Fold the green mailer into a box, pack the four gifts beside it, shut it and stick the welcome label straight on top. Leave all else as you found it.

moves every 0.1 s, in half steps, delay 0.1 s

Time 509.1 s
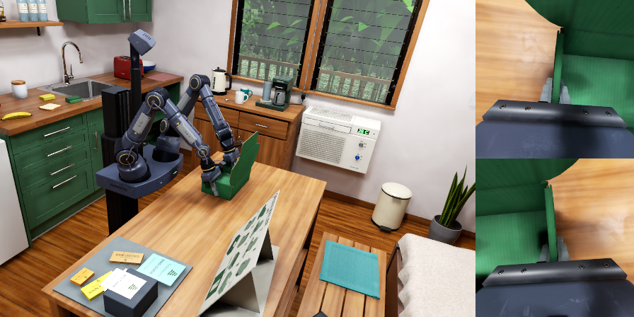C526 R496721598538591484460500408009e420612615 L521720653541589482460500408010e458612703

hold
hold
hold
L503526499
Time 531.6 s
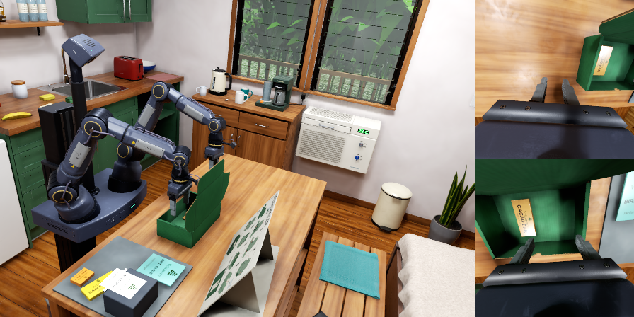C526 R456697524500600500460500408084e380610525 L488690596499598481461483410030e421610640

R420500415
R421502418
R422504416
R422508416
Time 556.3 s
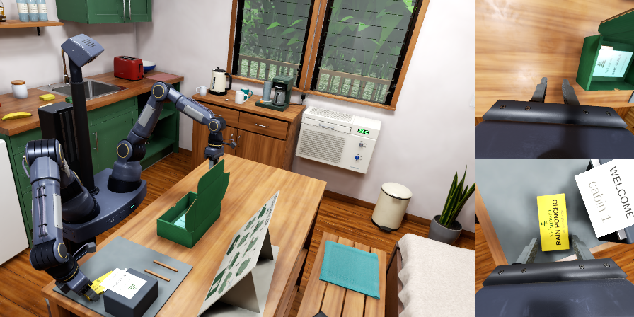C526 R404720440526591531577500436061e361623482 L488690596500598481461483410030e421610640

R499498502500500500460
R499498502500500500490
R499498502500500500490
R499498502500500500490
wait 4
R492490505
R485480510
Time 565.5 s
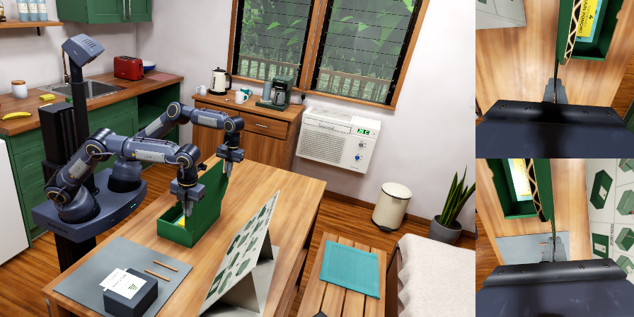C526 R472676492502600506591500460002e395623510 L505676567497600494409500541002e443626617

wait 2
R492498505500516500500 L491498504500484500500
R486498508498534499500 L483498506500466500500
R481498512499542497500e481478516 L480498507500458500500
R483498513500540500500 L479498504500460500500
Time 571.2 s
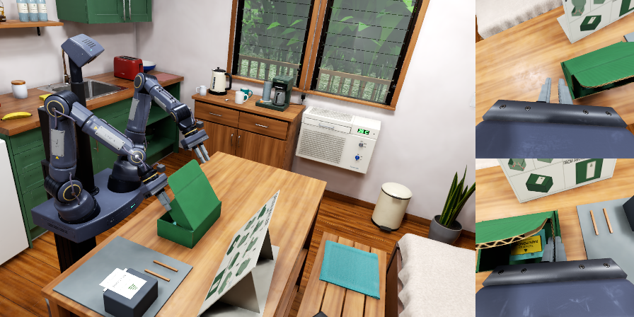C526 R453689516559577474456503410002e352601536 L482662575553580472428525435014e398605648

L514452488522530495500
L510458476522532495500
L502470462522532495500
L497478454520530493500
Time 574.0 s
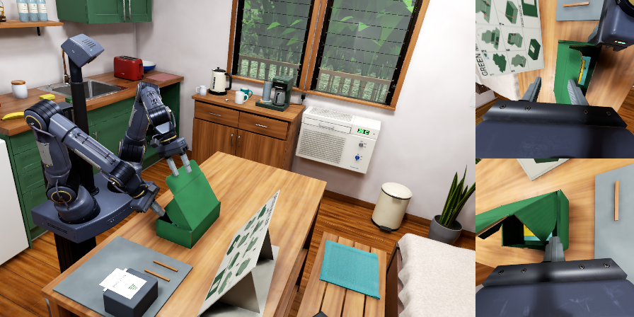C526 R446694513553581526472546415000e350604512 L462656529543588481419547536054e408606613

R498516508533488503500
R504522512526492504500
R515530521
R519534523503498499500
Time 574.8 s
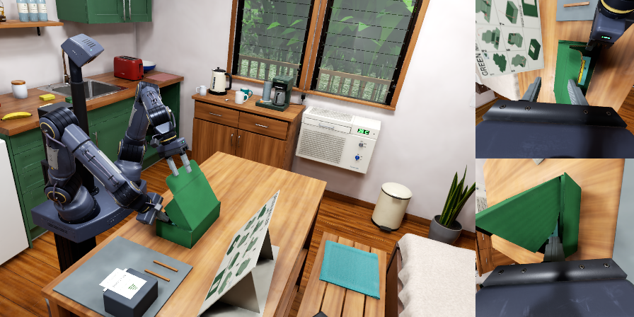C526 R449702517550575544477560423000e362608508 L462656529543588481419547535054e408606613

hold
L480514509
L465530516
L461536519
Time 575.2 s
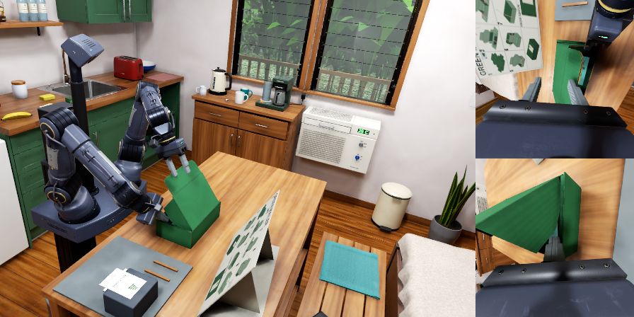C526 R449703517550575544477560423000e362608508 L458659531543588481419547535053e407605616

L467532515
L474536512
L480542509
L490546505
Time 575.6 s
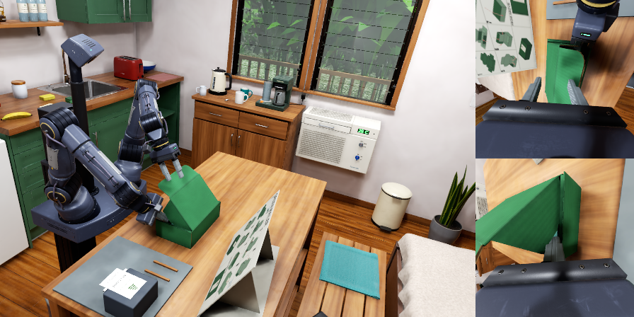C526 R449703517550575544477560423000e363608508 L453667533543588481419548535053e405604618

L499546502e497500489
L508546498
L515544495
L520540491
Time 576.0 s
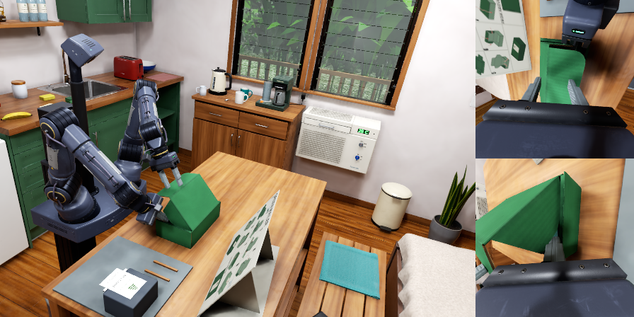C526 R449703517550575544477560423000e363608508 L454676532543588481419547536054e406605616

L522532490
L524530491
L525530489499500497492
L529538487
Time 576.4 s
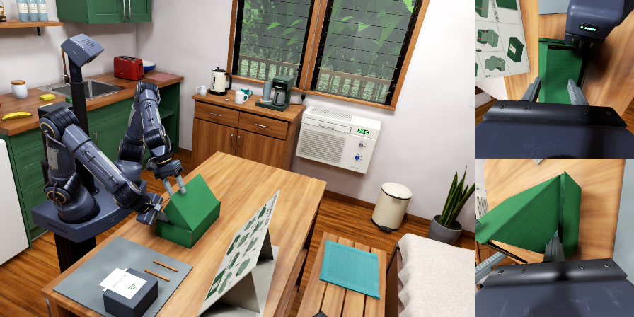C526 R449703517550575544477560423000e363608508 L458682531543588481419547536054e408606612

R496510500 L532542486
R492498498 L524528491500500500500
R486482492 L507514500
R469468474 L498512503502500501497
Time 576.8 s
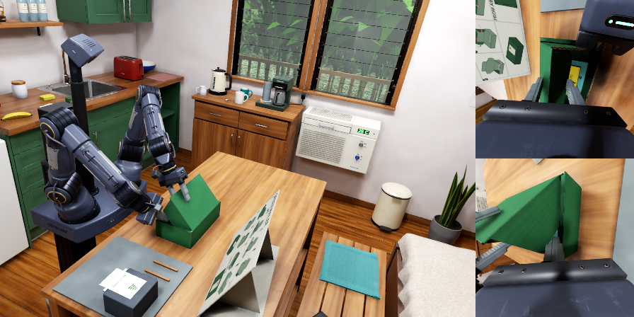C526 R448702517549575544477560423000e361607508 L463687528543588480420548535047e411608608

R451460457 L490516508
R449454446 L485522510502500501500
R457454446 L488522509
R474468466 L488526509
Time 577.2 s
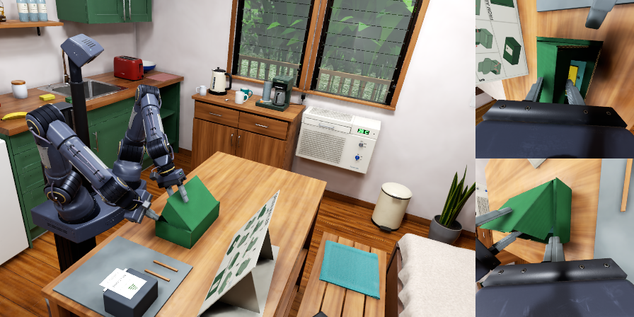C526 R439693506550575543477559423000e350606508 L460690529544588480420548536045e410607608

R490488489 L487528511
L487530511502500504500
L488530509503500507512
L487528511509500517500
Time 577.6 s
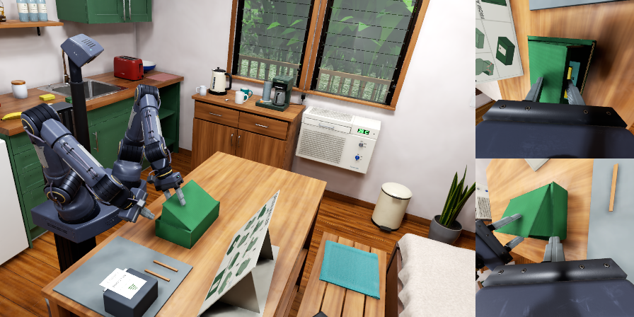C526 R438691505549576543476559423000e348606508 L457695531542589481419546536045e409607608

L484526511514500527500
L485522510516500535500
L488520509517500538500
L492518505518500536500
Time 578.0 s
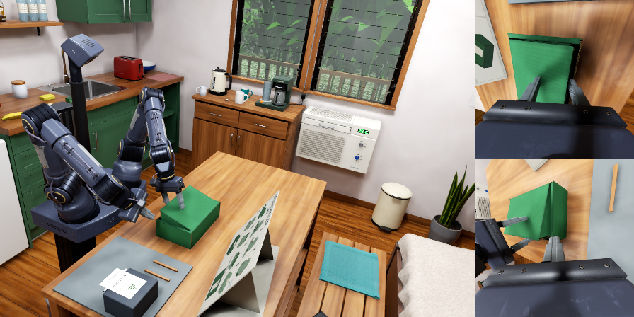C526 R438691505549576543476559423000e348606508 L455699532522597490411524539059e417611605

L495518504518500536500
L495518504515500533500
L496518502511500528500
L498516503508500519500
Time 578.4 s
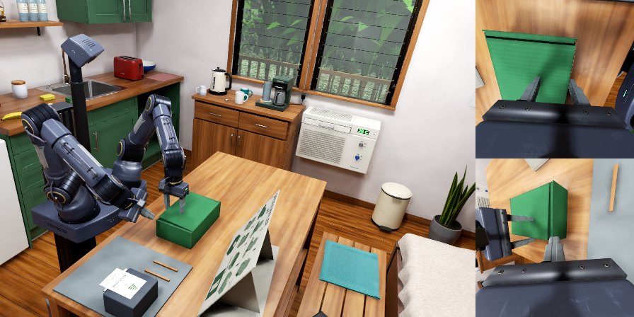C526 R438691505549576543476559423000e348605508 L454703532500600500409500541057e425617600

L499510502504500509500
L499506502502500504500
hold
hold
hold
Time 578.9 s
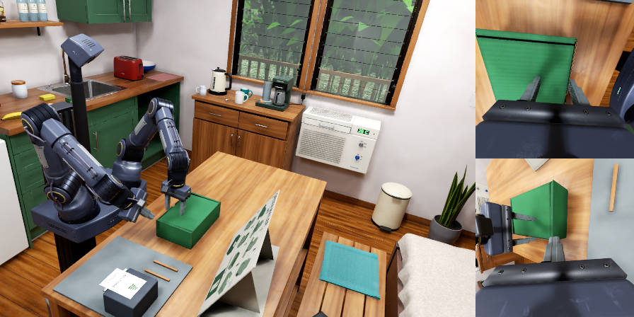C526 R438691505549576543476559423000e348605508 L454703532497600502409496540057e426618599

hold
R501498503 L499506502501500503500
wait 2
R499500502
hold
R495500497502502501540 L498502503
R480498472512510500540 L498486503
R461494444523518500540 L501464505501500503487
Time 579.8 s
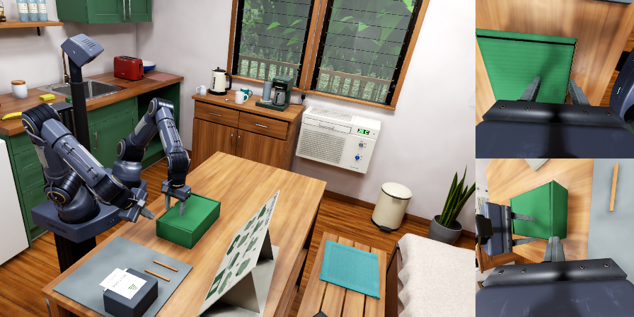C526 R437692504549575544475560424000e348606507 L454703532496600502409496541058e426618599

R451494431531520500540 L511442513497500501500
R452494429531522500540 L525438529
R457498428529522501536 L543452545495500501500
R463500426529522501500 L557470557493500500500
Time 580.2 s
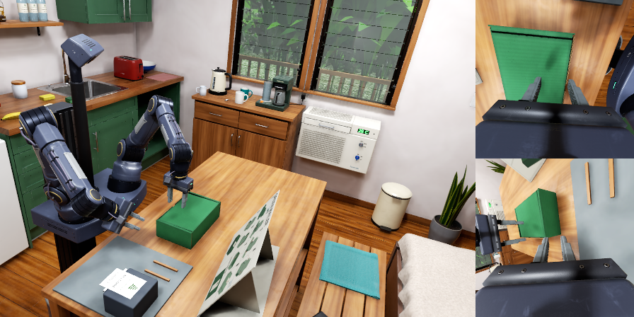C526 R428691489557565550465574443038e349607503 L458692536495600501409496541044e426616606

R468504425529520501500e545520468 L567482568491500499500
R470504421528522500500e549526462 L570488574491498499500
R472506418531522500500 L575492578490498501500
R474506419531522500500 L572492574490500501500
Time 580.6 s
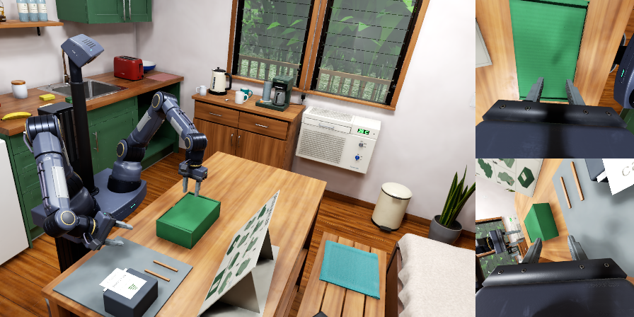C526 R421691472564555553457584466052e358612495 L472689550495600494408498540044e429615617

R474508415531522500500 L574490575490500501500
R475506417528522500500 L565490570493500500500
R474506415529522501500 L542494546496500500500
R474504415531522500500 L513498517
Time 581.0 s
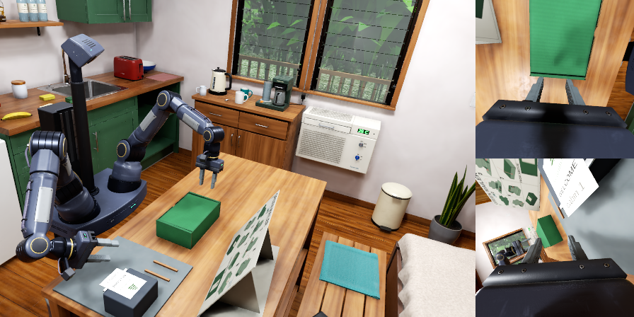C526 R416693454573543553453588493052e363622483 L486687565494599488408500540044e432616624

R474506415531522500500
R476506420528522500500
R484504453516514500500
R493500484505506499500
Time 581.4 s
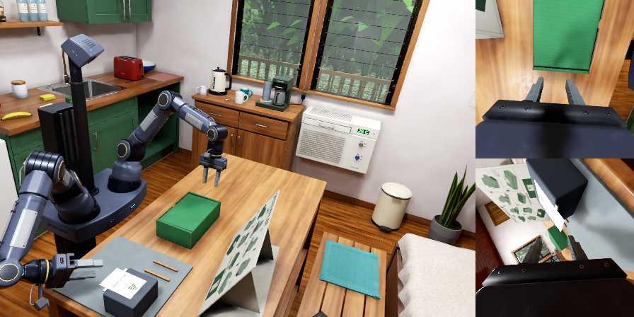C526 R411695436580533550453586518052e363633473 L487687566495599487409500540044e432616624

hold
hold
R532510521
R558520535500502500500e530494516
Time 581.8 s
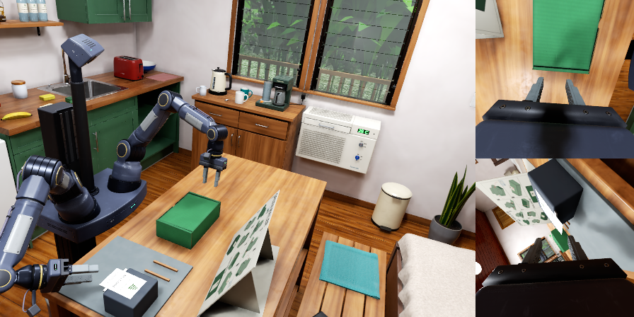C526 R411695436581532549454587520052e364632473 L487687566495599487409500540044e432616624

R557518534
R532510521
R513504513
R508502507
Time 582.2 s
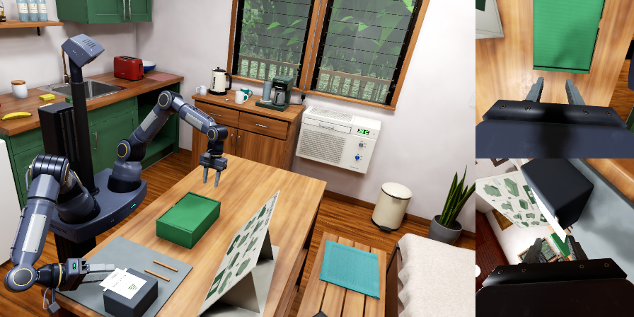C526 R421698442581532548454587520052e368632475 L487687566495599487409500540044e432616624

hold
hold
R499498502498500499460
R498498503498500499460
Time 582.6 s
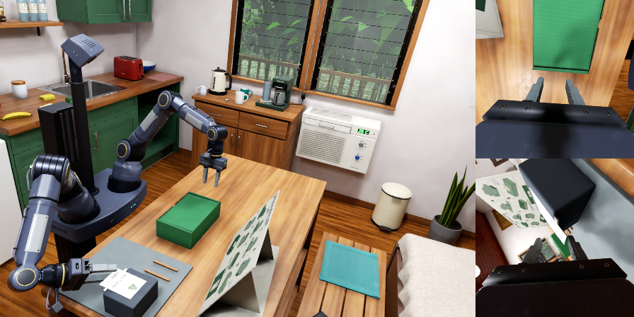C526 R422699442581532548454587520052e368632475 L487687566495599487409500540044e432616624

R498498503500500500460
hold
R499498502500500500460
R499498502500500500469
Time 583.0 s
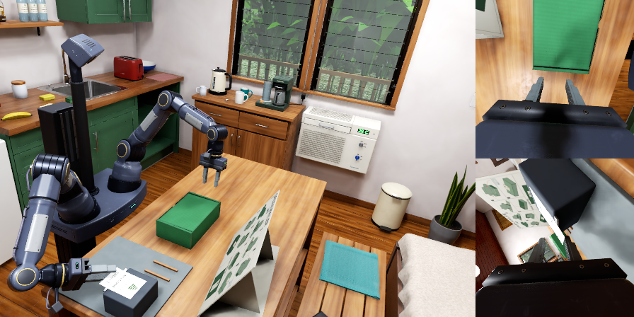C526 R422699442582532548454587520024e368632475 L487687566495599487409500540044e432616624

hold
hold
hold
hold
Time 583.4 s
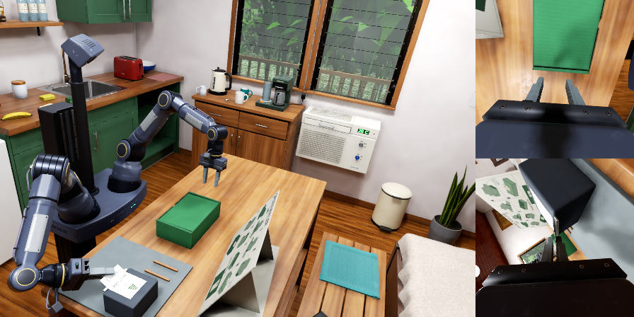C526 R422699442582532548454587520000e368632475 L487687566495599487409500540044e432616624

hold
hold
R499486502
R502474501
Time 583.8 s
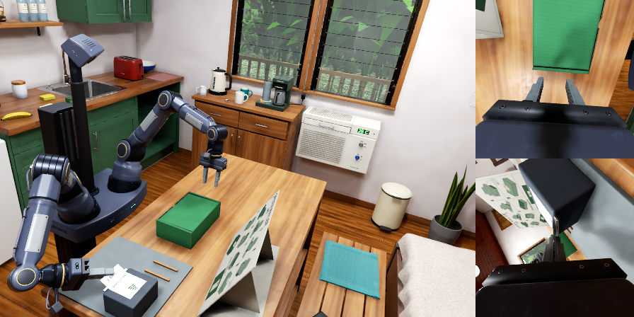C526 R422699442581532548454587520000e368631475 L487687566495599487409500540044e432616624

R503460499
R505448499
R508432498
R513428505
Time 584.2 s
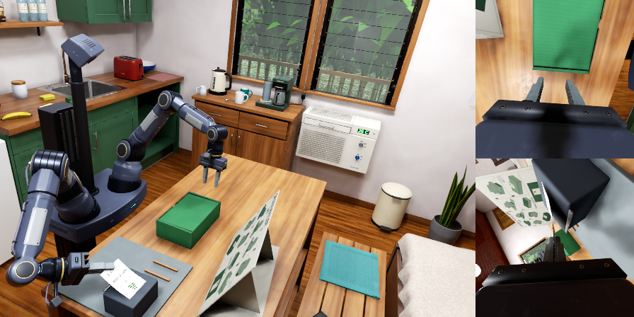C526 R423690441581532548454587520000e366627479 L487687566495599487409500540044e432616624

R522444537
R530470574
R536484596e487452557
R536492599e485456556
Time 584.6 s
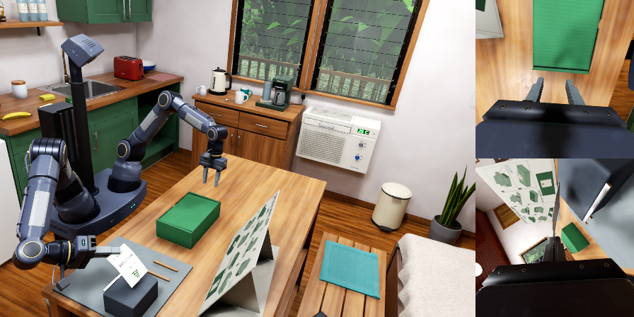C526 R428680451582532548454587520000e362618488 L487687566495599488409500540044e432616624

R537496597
R535498593
R537498597
R536498596
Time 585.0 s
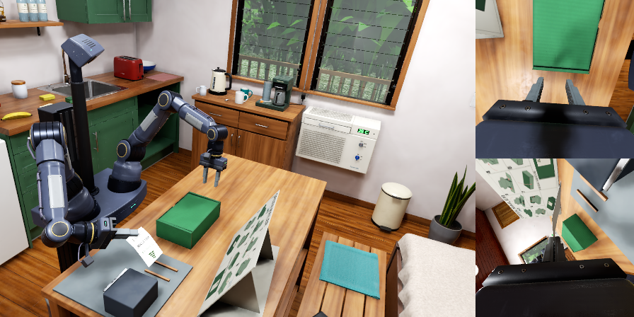C526 R437680471582532548454587520000e357611497 L487687566495599487409500540044e432616624

R536498596
R536498596
R537498597500502500500
R537498597
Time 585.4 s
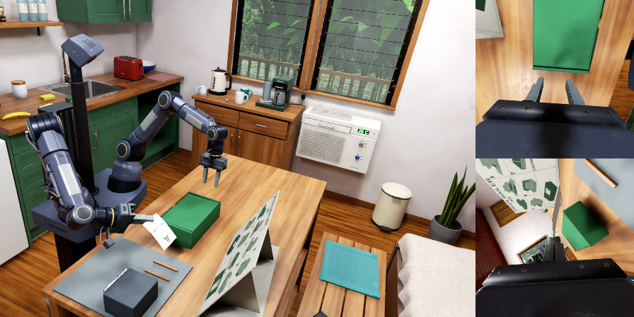C526 R444680491582532548454587520000e353608503 L487687566495599487409500540044e432616624

R536498596
R536498596
R537498594
R537500597
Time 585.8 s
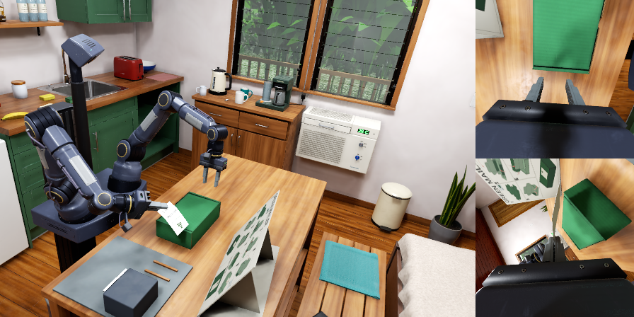C526 R453680511582532548455587520000e352607506 L487687566495599487409500540044e432616624

R537500594e523496521
R536498596e528496524
R535498593 L499498502
R532498587
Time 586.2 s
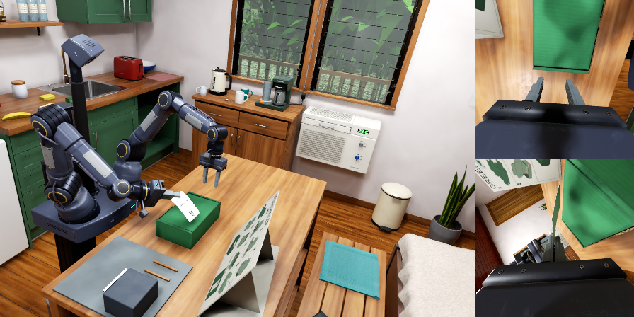C526 R461680532582532548454587520000e358606510 L487687566495599487409500540044e432616624

R518500555
R505498522
R499498502500500500500
hold
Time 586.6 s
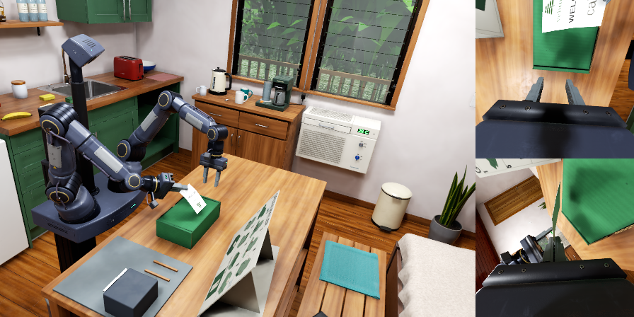C526 R464680541582532547454587520000e360606512 L487687566495599487409500540044e432616624

hold
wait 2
R497498498
hold
hold
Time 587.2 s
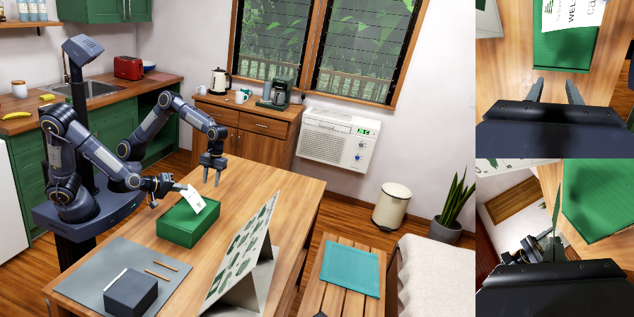C526 R464680541582532548454587520000e360606512 L487687566495599487409500540044e432616624

hold
R496510500
R492526502
R491540504501500503500
R488544504501500505500 L496500495
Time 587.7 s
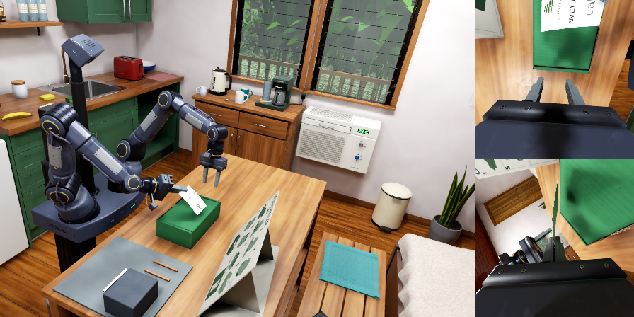C526 R463683541582532548454586520000e363607512 L487687566495599487409500540044e432616624

R484546507504500509500 L482502464
R484544507505500510500 L467506427
R485538505505500510500 L459508410
R488532504504500509500 L459510410
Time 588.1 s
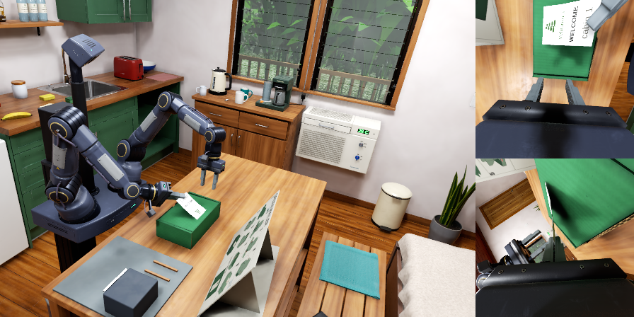C526 R461693542580536549448583523000e369608512 L483688556494599487409500540044e432617617

R493522503502500508500 L462518419
R496516502503500507500 L466530428
L473548444
L476560458
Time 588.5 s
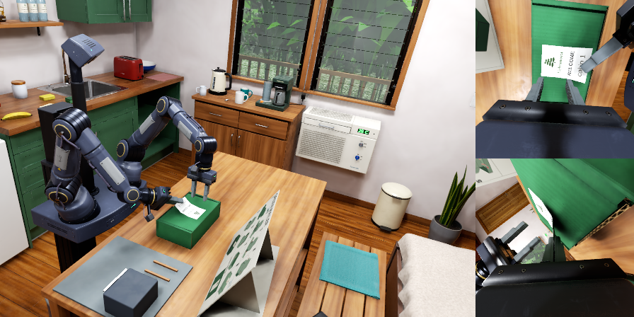C526 R460698543577539550444579525000e371609512 L476694539495599488409500540044e434621607

L485550479499500502500
L492532493501500503500
L499516502
R499498502 L499510502
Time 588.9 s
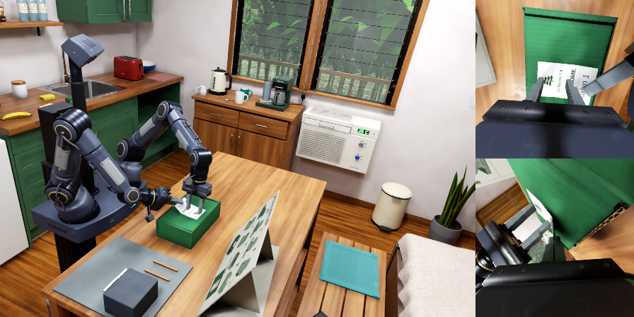C526 R460698543577540549444579525000e371609512 L473703535493599488409498540045e435623604

hold
hold
R499498502500500500500
hold
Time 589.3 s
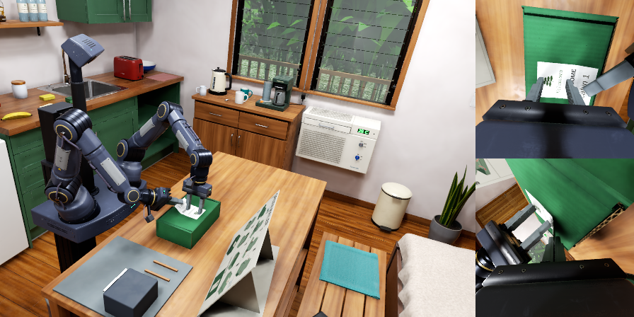C526 R460698543577540549443579525000e371609512 L473703535493599488409498540045e435623604

hold
L499508502
R499498502498500499510 L499508502498500499500
R499498502500500500509 L499510502496498495500
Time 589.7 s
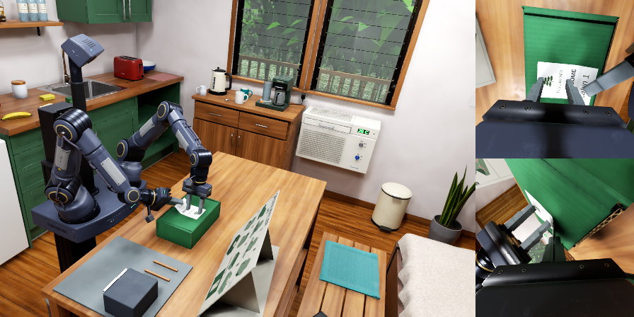C526 R460698543577540549443578525000e371609512 L473703535494599488409499540044e435623605

L499510502496498491500
L499508502496500488500
R492496498498500499500 L499506502496500491500
R485490491
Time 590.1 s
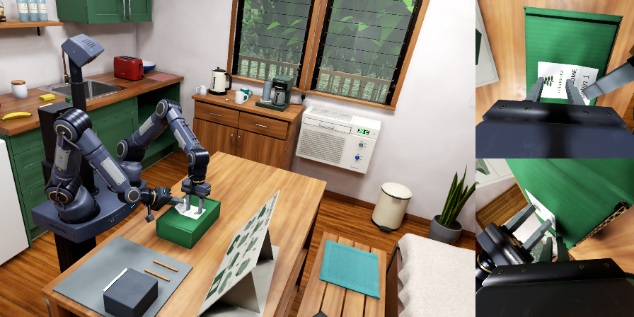C526 R460698543577540549443578525009e371609512 L473703535500599485409506540044e433620606

R470484480 L499504502
R452476464 L498490503
R441472446501498498540 L489478507
R447476433501498498540 L466472514
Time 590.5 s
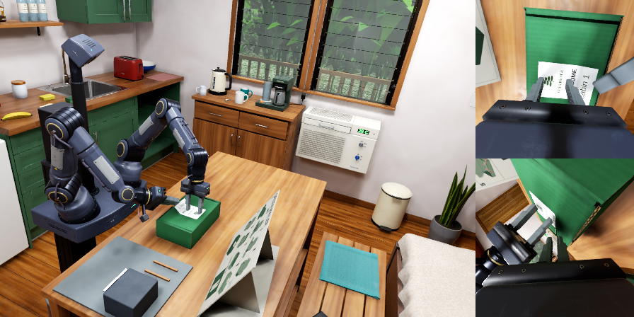C526 R452694537577540549444579525009e359607508 L473702535501599485408507540044e432619607

R458484423500500500540 L455484520498500499500
R463486422499500502540 L467506515
R466486421500500500540 L486522508
R466484421500500500540 L495526504
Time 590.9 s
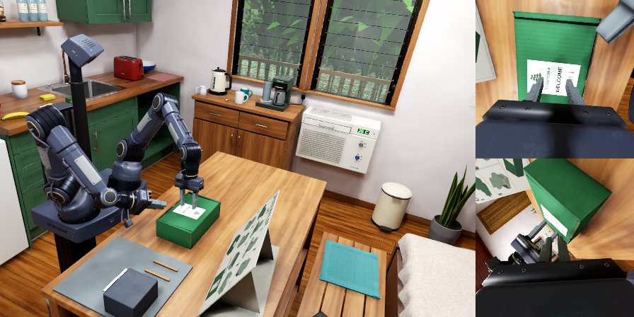C526 R443690520577540550444579524026e350606506 L466701538501599484408508539044e429616611

R465484423500500500527 L498518503
R463484422 L498508503
R469488435 L499500502
R482492464 L499478502
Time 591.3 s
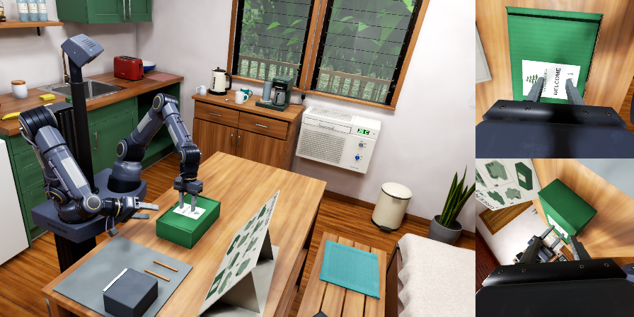C526 R436688503577539550444579525060e347607504 L466703538501599484408508539044e429616611

R495496492 L501456514501500503500
L506444544503500507500
L513450568505500508500
L514456578503502507500
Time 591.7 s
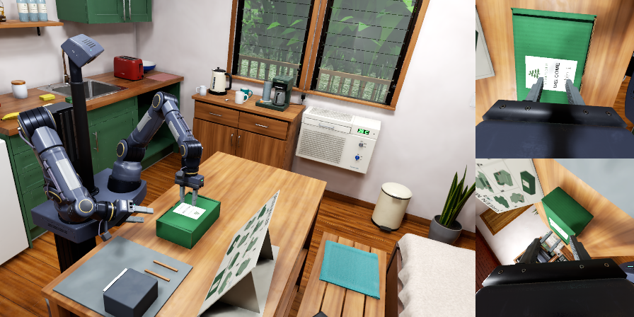C526 R435687501577539550444579525060e347607504 L467695543498599486408504539044e427614617

L512464582501502505500
L511472586502500504500
L512480589
L513482592
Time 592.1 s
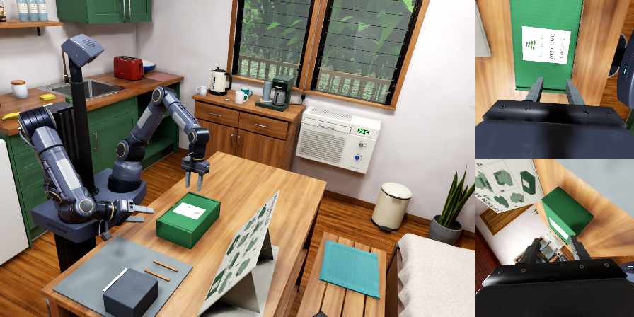C526 R435687501577539550444579525060e347607504 L470688561495599487408501540044e423611629

L513484592
L513486592
L509488578
L505492543
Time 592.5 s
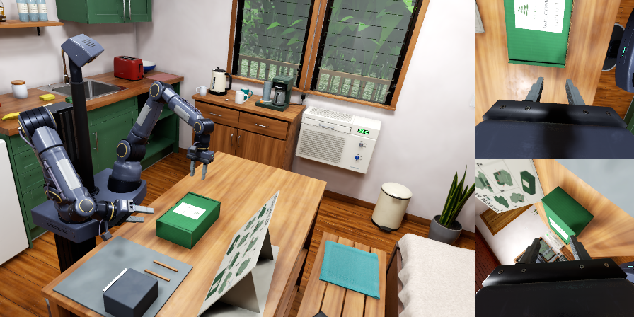C526 R435687501577539550444579525060e347607504 L473685580495599487408500540044e418609639

hold
hold
hold
hold
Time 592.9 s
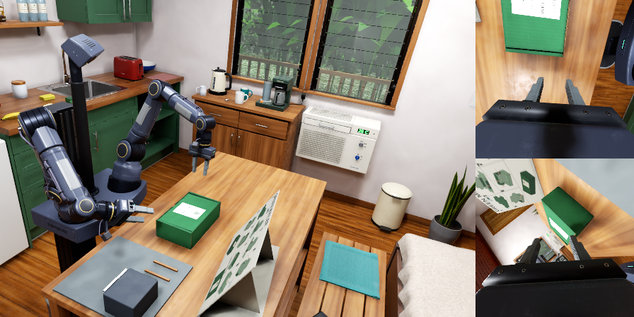C526 R435687501577539550444579525060e347607504 L473684583495599487408500540044e417609639

hold
hold
hold
hold
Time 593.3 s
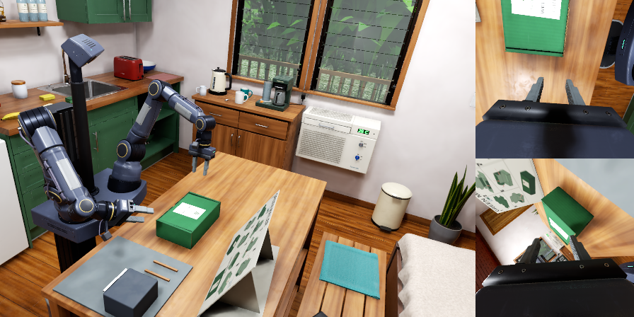C526 R435687501577539550444579525060e347607504 L473684583495599487408500540044e417609639

hold
hold
hold
hold
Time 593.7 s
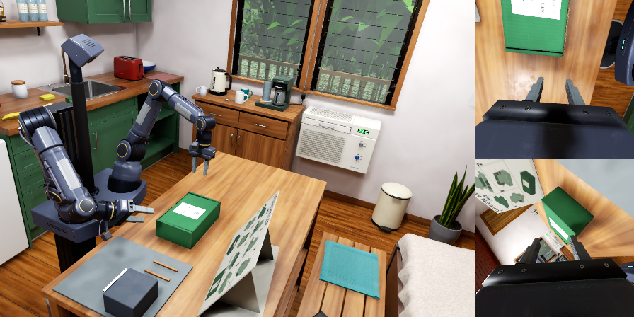C526 R435687501577539550444579525060e347607504 L473684583495599487408500540044e417609639

done
